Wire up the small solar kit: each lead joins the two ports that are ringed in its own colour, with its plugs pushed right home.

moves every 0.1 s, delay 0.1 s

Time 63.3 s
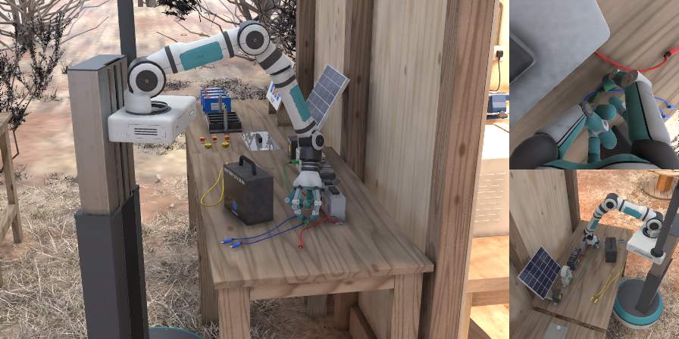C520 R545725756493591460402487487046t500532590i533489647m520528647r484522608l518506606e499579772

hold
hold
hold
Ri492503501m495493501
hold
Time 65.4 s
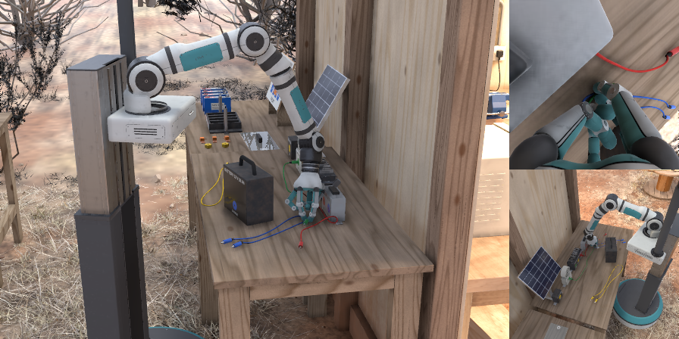C520 R545725756493591459402487488030t500532590i513493649m504509647r484522608l518506606e500579772

R498497502501501499500
R495485508503504498500i493504496
R491474514505510496500m501494497
R488469520509520492500i496505498m503495499
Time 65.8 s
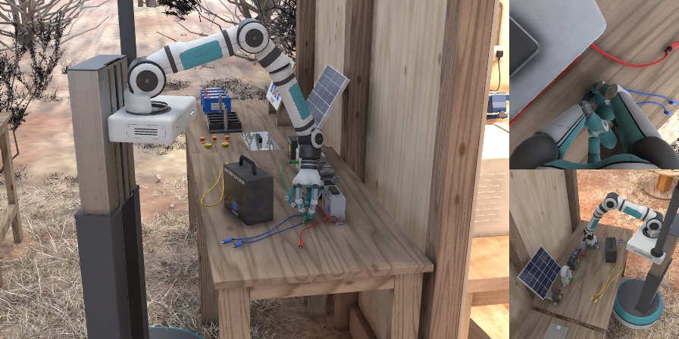C520 R544721758494592462401490492028t500532591i510492649m502507645r484522608l518506606e499577772

R487472524512527490500m504496500
R490478523513529490500i495505498
R493483521512530490500i492504496
R495485520511531491500i491504496
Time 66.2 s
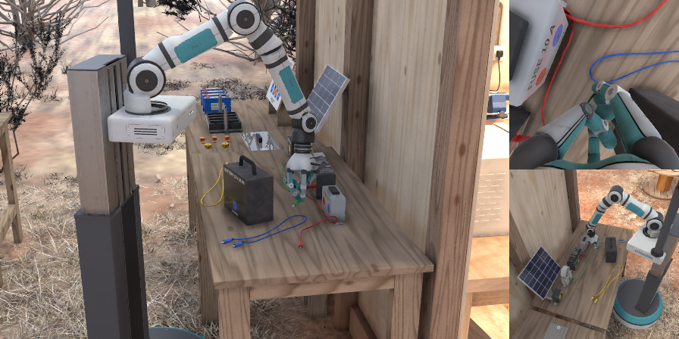C520 R540711769496598480405502530029t500532590i511492649m503508646r484522608l518506606e492562771

R496486519511531491500
R498486518511531492500
R499486517511531493500
R500487517511532494500
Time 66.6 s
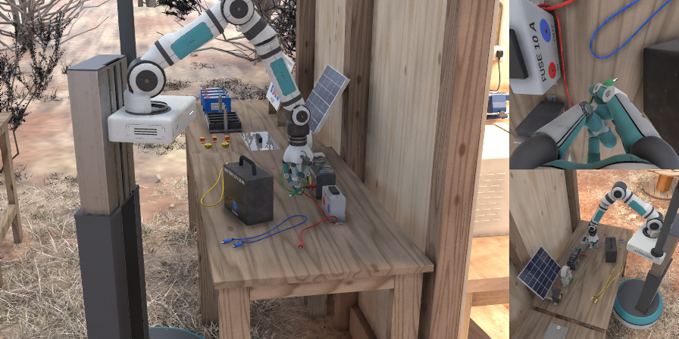C520 R539705778503600497430505571029t500532591i505492647m504507647r484522608l518506606e487555770

R499489517511532495500
R499489517511532496500
R499490517510532498500
R498492518510532499500
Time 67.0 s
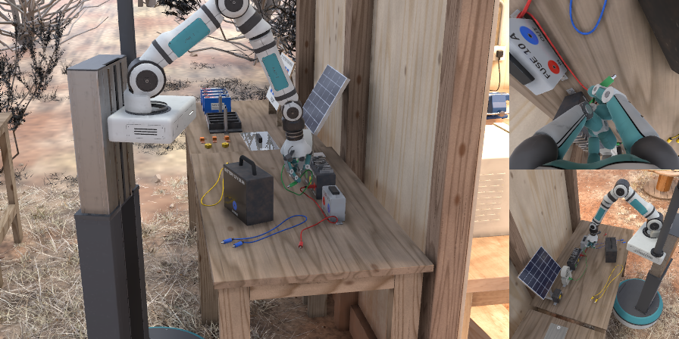C520 R539700786512599509471495596029t500532590i503492646m505507647r484522608l518506606e483550770

R497494518511532500500
R496495517511531502500
R496497517511531503500
R495499518511531504500
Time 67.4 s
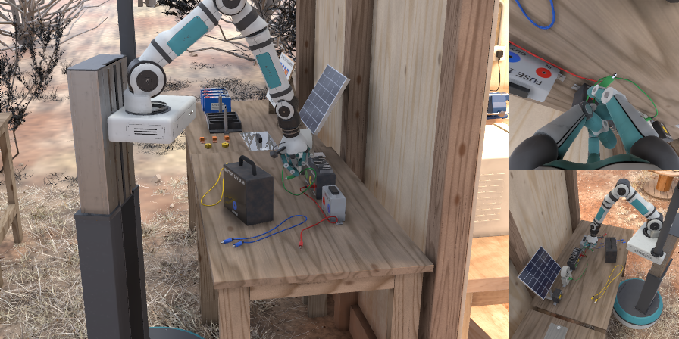C520 R538698794516597517519480596030t500532591i502493646m506507647r484522608l518506606e481547772

R494501517511531506500i498503499
R494502516511531507500i495503498
R494503516512531507500i494503497
R494504517512531508500i495502497
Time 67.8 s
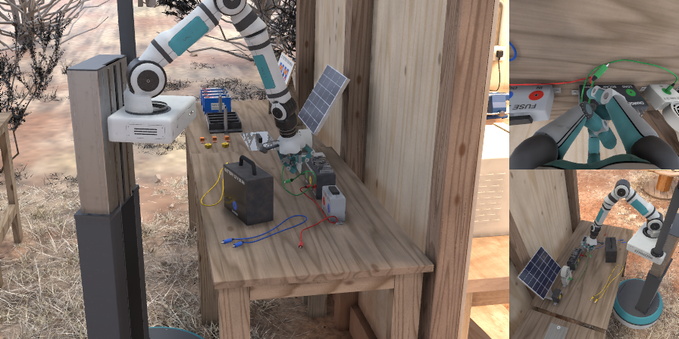C520 R536699802517595524563470572029t500532590i500494645m506506647r484522608l518506606e481548774

R494504517512531509500
R493505517512530509500
R492506517512529510500
R492507517513529510500
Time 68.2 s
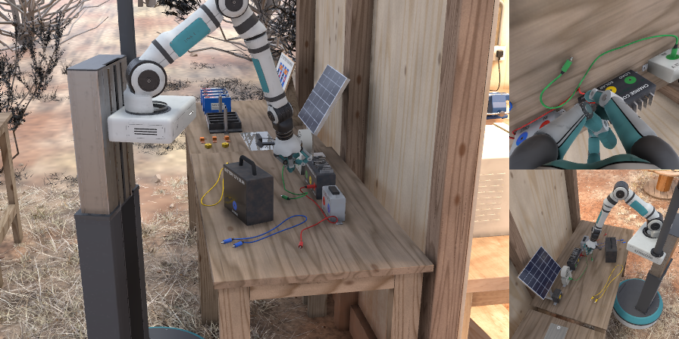C520 R534702810518593533591472530029t500532591i496495642m506505646r484522608l518506606e482550776

R493507518513529510500
R493508518513529511500
R493508519514529512500
R492508519514528512500
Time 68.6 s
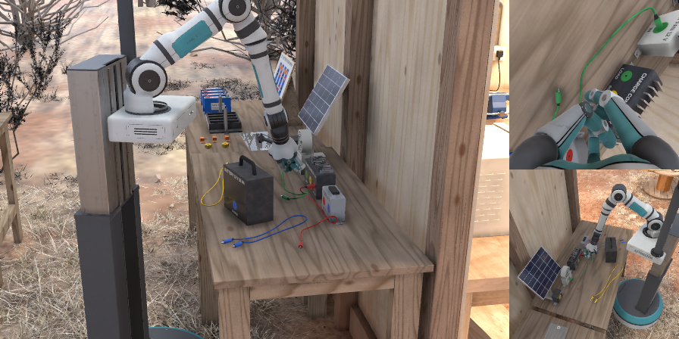C520 R531705819519589542598487483028t500532591i495495642m506505646r484522608l518506606e484554780

R493509518514528512500
R493509518515528512500
R495509519515528512500
R497510518515527513500
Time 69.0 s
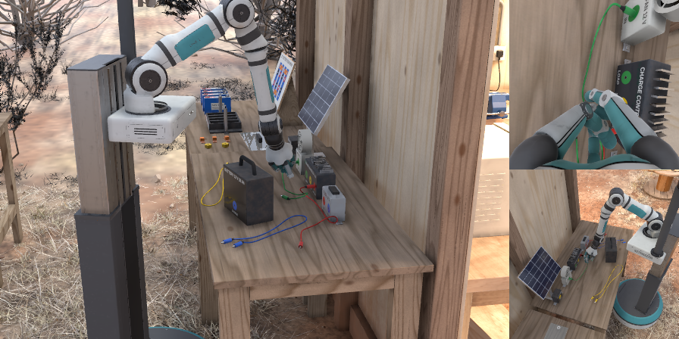C520 R528709827523583552582513444029t500532590i495495642m506505646r484522608l518506606e487559784

R499511517515526512500
R502511515514523510500
R505510512511519508500
R509510509508514506500
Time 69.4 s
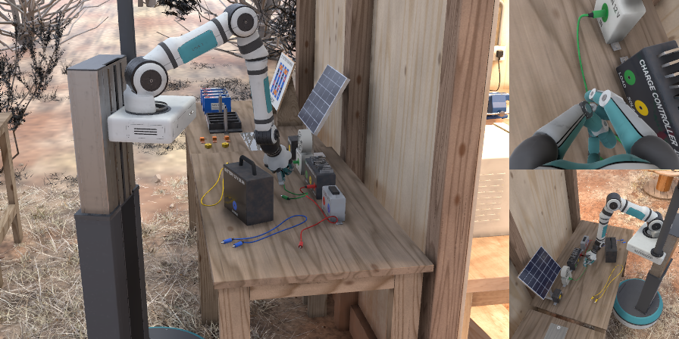C520 R529714835529576558552539424029t500532591i495495642m506505646r484522608l518506606e489567788

R509508506505508504500
R505503502
R500499499501501500500
hold
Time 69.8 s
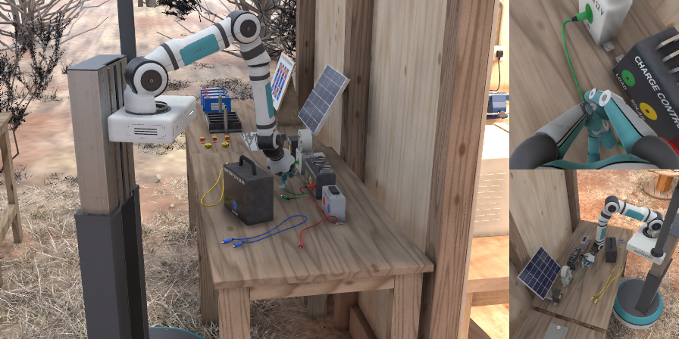C520 R532717837531574560541546421029t500532590i495495642m506505646r484522608l518506606e491572790

hold
R499499500
hold
hold
R499499499
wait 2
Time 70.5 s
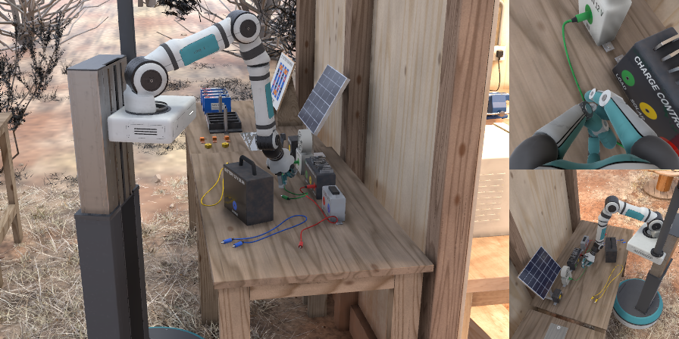C520 R532717837532574560541546421028t500532590i495495642m506505646r484522608l518506606e491572790

Ri510504502m503508501
hold
Ri509503502m503508501
Ri508499501m504507500
Ri508498501m505507500
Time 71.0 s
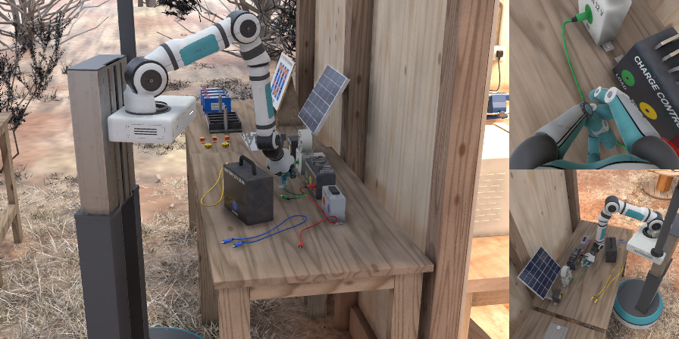C520 R532717837532574560541546421033t500532591i503498643m509512647r484522608l518506606e491572790

Ri508498501m505507500
Ri508498501m505507499
Ri508497500m505507499
Ri508497500m505508499
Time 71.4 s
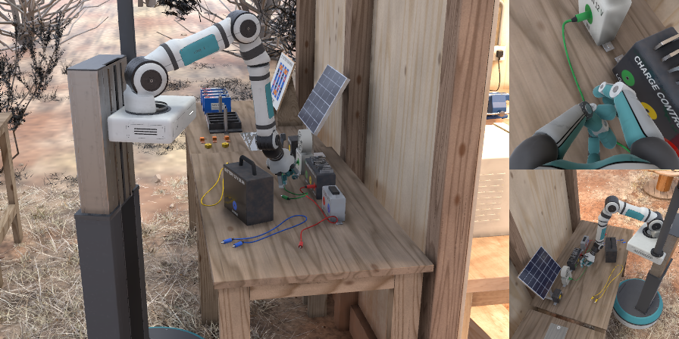C520 R532717837532574560541546421039t500532590i511496644m514519647r484522608l518506606e491572790

Ri509497500m505507500
Ri511497502
Ri512496502
R498497499i512496502
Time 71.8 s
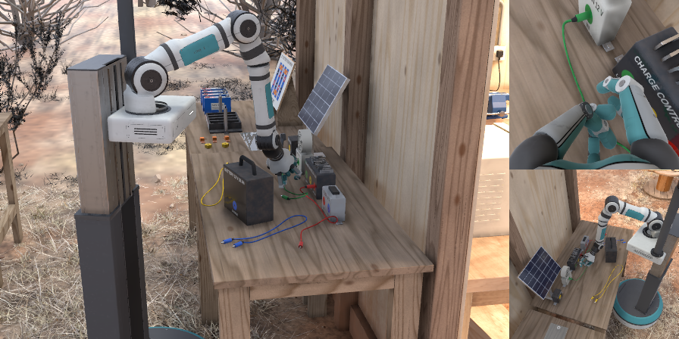C520 R532717837532574560541546421046t500532590i521493644m519527646r484522608l518506606e491572790

R493488499499501500500
R488480499498503499500
R491483498497505499500
R496492498497504499500
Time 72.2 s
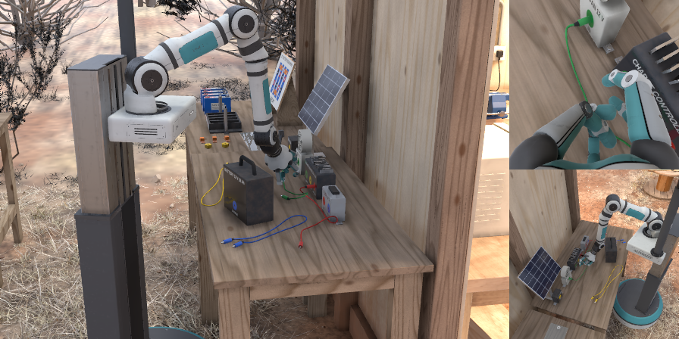C520 R530713837533574558540545420046t500532591i532489646m520528646r484522608l518506606e488567791

R498497500501499500500
R498499501504494501500
R498499499
hold
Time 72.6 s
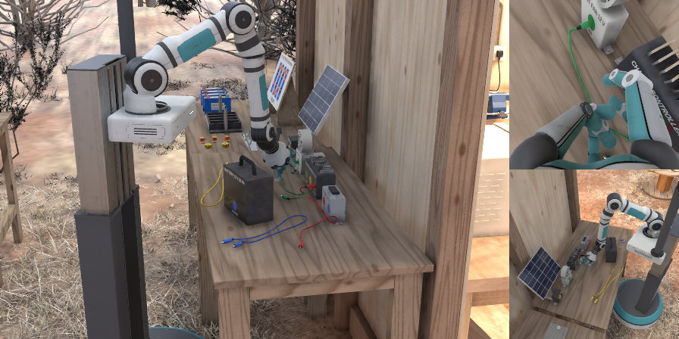C520 R529711837533574559540545420046t500532590i533489646m520528646r484522608l518506606e488565790

hold
hold
R499499500
B497504500
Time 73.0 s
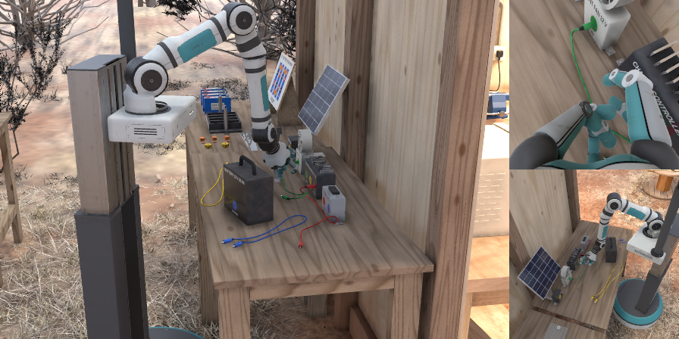C520 R529711837532574559541546421046t500532591i533489646m520528646r484522608l518506606e488565790

B493510500
B487518500
B482525500
B478530500
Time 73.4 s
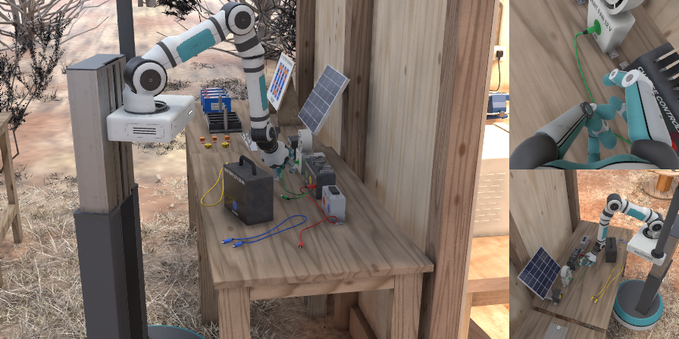C520 R527711841532574560541546421046t500532590i533489646m520528646r484522608l518506606e485565795

B475534500
B473537500
B472539500
B472539500
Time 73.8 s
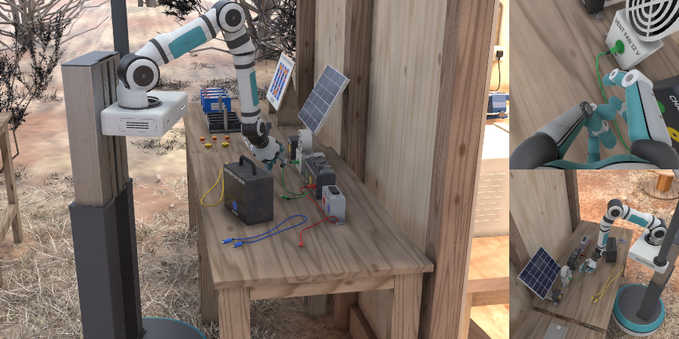C520 R518711858532574559541546421046t500532591i533489646m520528646r484522608l518506606e477565810

B473538500
B475535500
B477531500
B481526500
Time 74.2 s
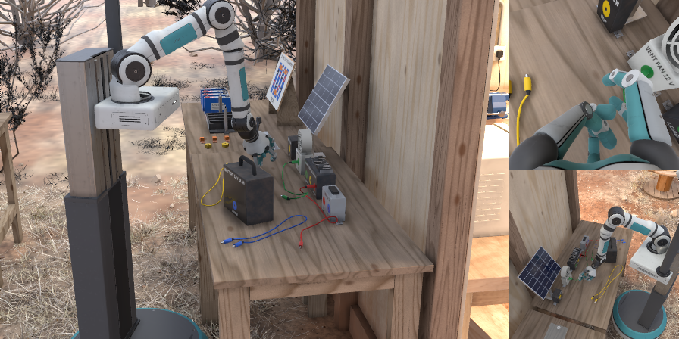C520 R509711876532574559541546421046t500532590i533489646m520528646r484522608l518506606e468565828

B486520500
B491513500
B495506500
hold
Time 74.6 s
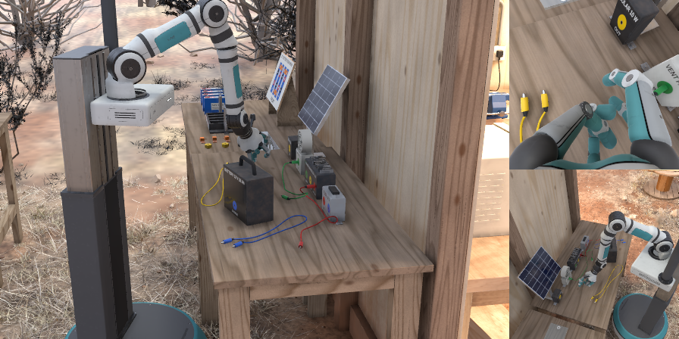C520 R503711886532574559541546421046t500532591i533489646m520528646r484522608l518506606e463565838

hold
hold
hold
hold
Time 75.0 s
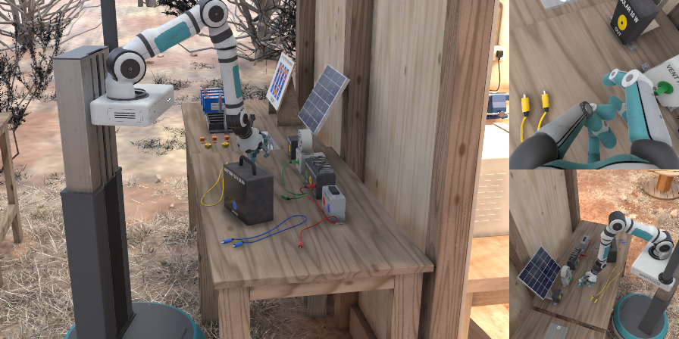C520 R503711886532574560541546421046t500532590i533489646m520528646r484522608l518506606e462565839

hold
hold
R502498490495495497500
R506497480490490494500
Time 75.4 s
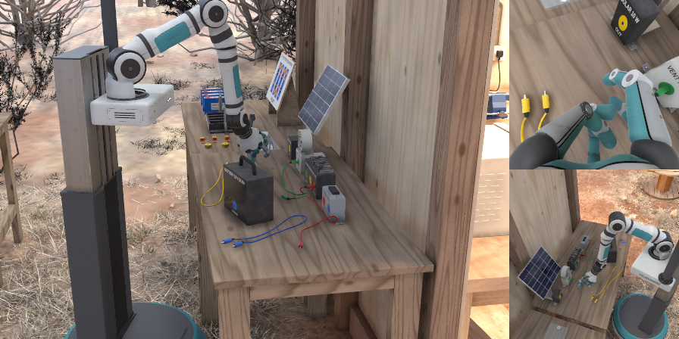C520 R503711886532574559541546421046t500532590i533489646m520528646r484522608l518506606e462565839

R510496470485485491500
R511496462482481490500
R513496457481478489500
R514495454480476489500
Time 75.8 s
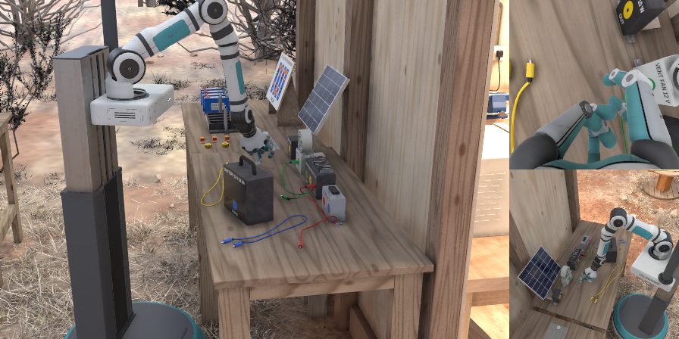C520 R507710874530581550562523425046t500532591i533489646m520528646r484522608l518506606e463561832

R515495451481475490500
R516495449483475491500
R516496447485474492500
R516496447487473492500
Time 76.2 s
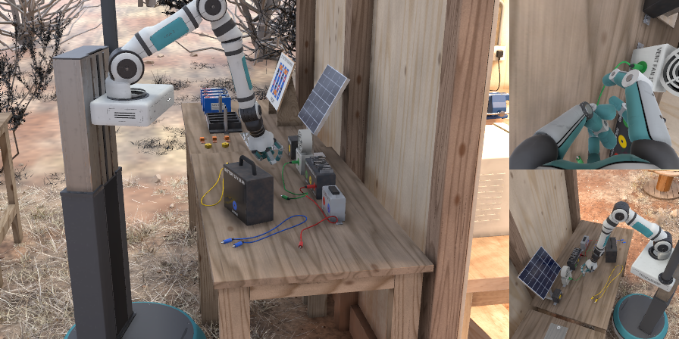C520 R514709853527589537587494452046t500532590i533489646m520528646r484522608l518506606e463558821

R515497449490472493500
R512499453493472495500
R512500456496471497500
R512501459498470499500
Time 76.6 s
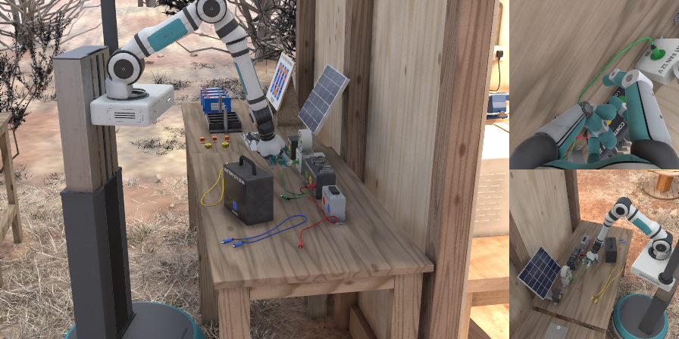C520 R522708831522591534598480493046t500532591i533489646m520528646r484522608l518506606e466558808

R510502461500469501500
R509503463501468503500
R510503466503468504500
R510503468504469505500
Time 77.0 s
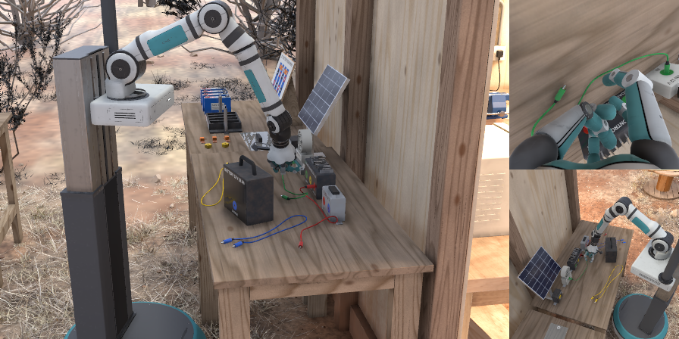C520 R527709814503591540590480538046t500532590i533489646m520528646r484522608l518506606e470566796

R509504470503472506500
R509505473503477506500
R508506479503482505500
R506508484502487503500
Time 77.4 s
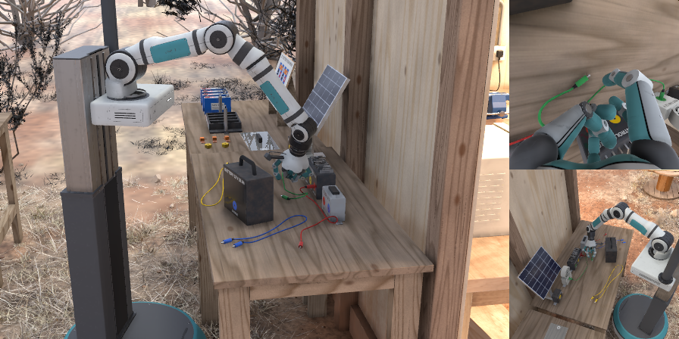C520 R531711801478588541569484571046t500532591i533489646m520528646r484522608l518506606e475582789

R504510490501492501500
R503511494500495501500
R501507497500498500500
hold
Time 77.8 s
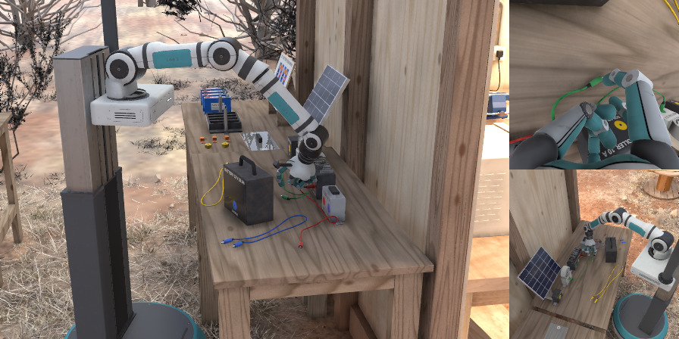C520 R533716796469587539558485580046t500532590i533489646m520528646r484522608l518506606e477594787

hold
R499499500500500500500
hold
hold
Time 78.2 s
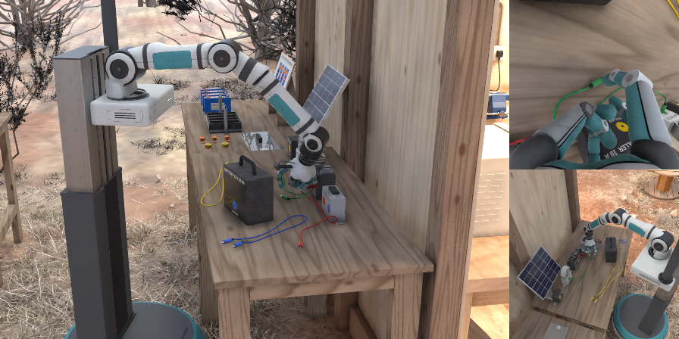C520 R534716796469587539558484580046t500532591i533489646m520528646r484522608l518506606e477595787

hold
R500506499
R501514498
R500518498
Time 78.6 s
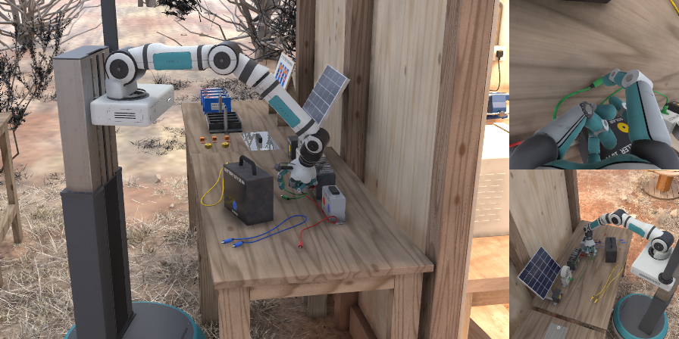C520 R534719796469587539558485580046t500532590i533489646m520528646r484522608l518506606e477596787

R500517499
R500514500
R499510500
hold
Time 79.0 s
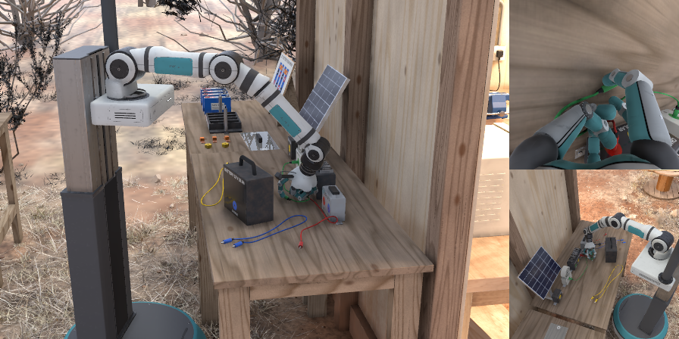C520 R534726796469586539558485580046t500532591i533489646m520528646r484522608l518506606e478604787

R499500499
hold
hold
hold
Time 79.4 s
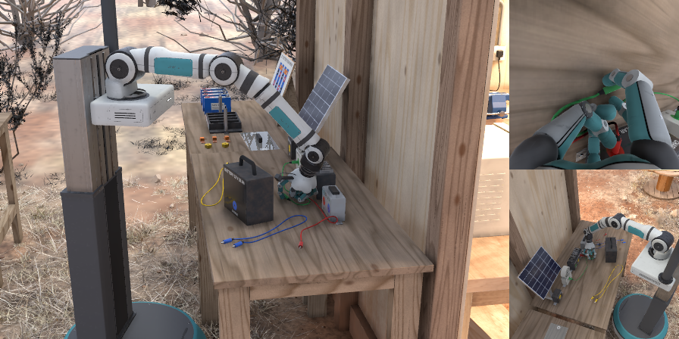C520 R534727796469587539558485580046t500532591i533489646m520528646r484522608l518506606e478606787

Ri492503501m495493501
hold
Ri492503501
Ri492502501m495493501
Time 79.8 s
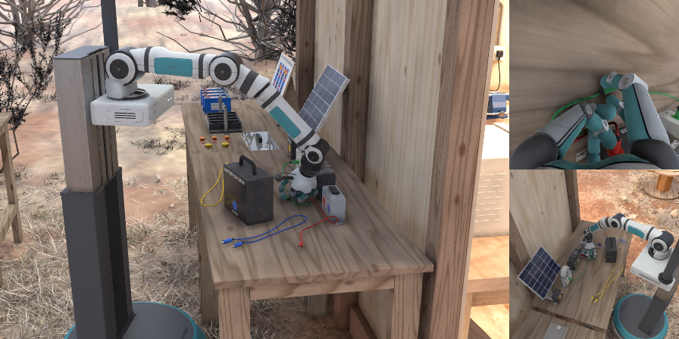C520 R534727796469587539558485580042t500532590i527491647m517523647r484522608l518506606e478606787

Ri492502501m495493500
Ri492502500m495493500
Ri492503500m495493500
Ri492503499m495493499
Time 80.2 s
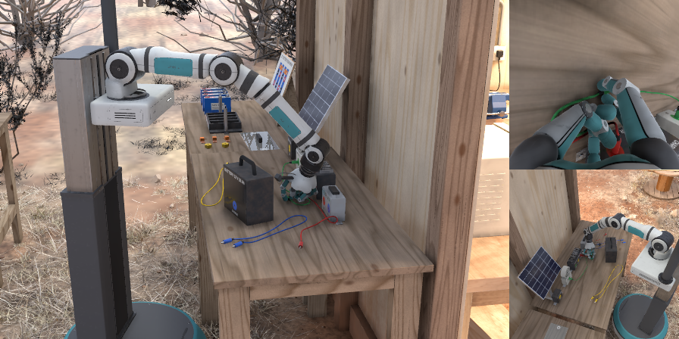C520 R534726796469587539558485580037t500532591i521493649m512516648r484522608l518506606e478605787

Ri492503500m495493499
Ri491504498m495493499
Ri491505497m495492498
Rm497494499
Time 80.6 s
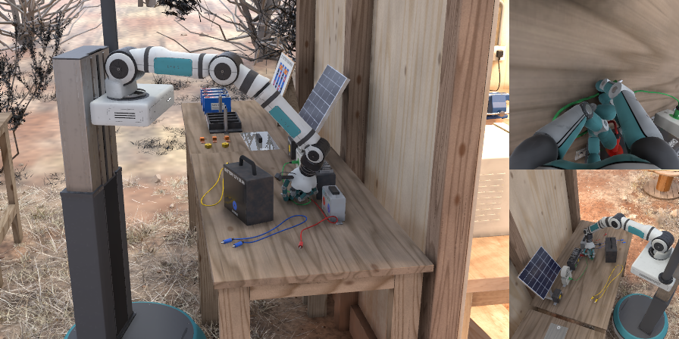C520 R534726796469586540558484580034t500532590i517494651m509513650r484522608l518506606e478605787

Ri494504498
Ri498501500m497496498
Rm496497498
R497501500499501500500i499500500
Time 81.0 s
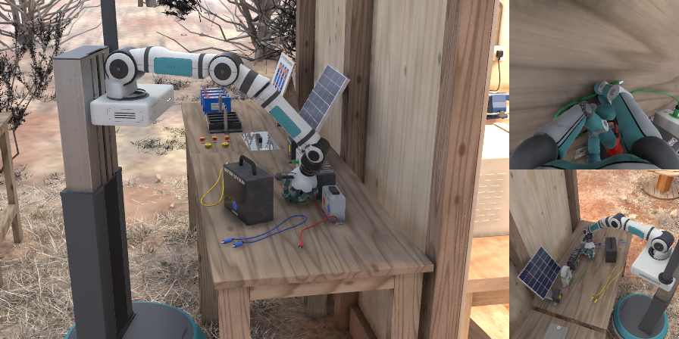C520 R535726796469586540558484580034t500532591i514496650m509512650r484522608l518506606e478605787

R495489501497506500500i500499500m495497498
R492477501496513501500i501499501
R492472500495522500500i494504497m499495498
R492477498493530500500
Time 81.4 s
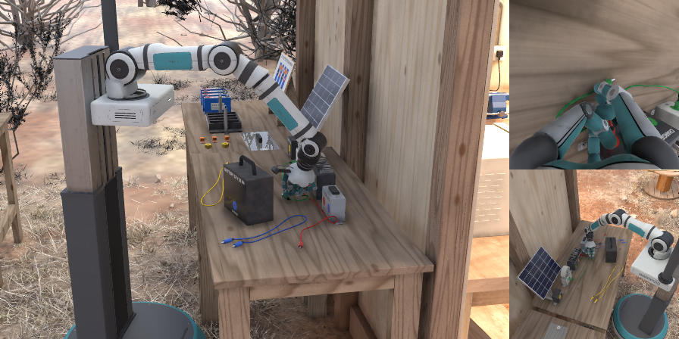C520 R533720796474588540569488572030t500532590i514495650m505510649r484522608l518506606e477597787

R493483497494533499500
R494487498496534498500
R496488501497534496500
R496488505497533495500
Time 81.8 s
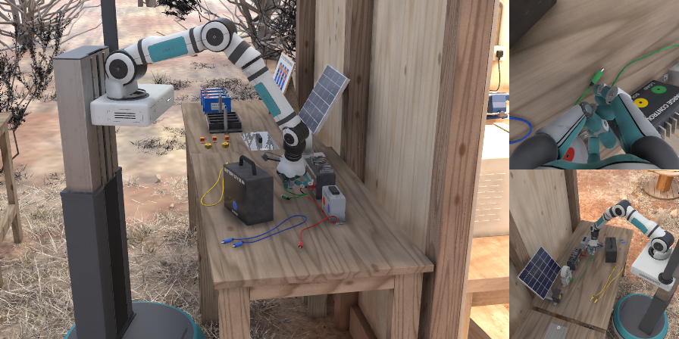C520 R531713796497591540595490530030t500532591i510497649m504508648r484522608l518506606e473577785

R493489510498532494500
R490490513498530493500
R487493514497525495500
R484496516496521497500
